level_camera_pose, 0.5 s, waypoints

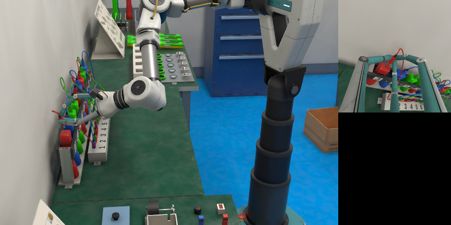R -338 639 1209, -91 39 16, 12 -14 98, 7, tips 0 -15 199, 7 4 198, -6 3 198. Base. Camera 863, 0 45 89, 100 0 0
R416660552409539516512486598007t500500500i500500500m500500500 B500500500

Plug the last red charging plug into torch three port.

R416663553409539517513488598023t500528488i483477489m513480491
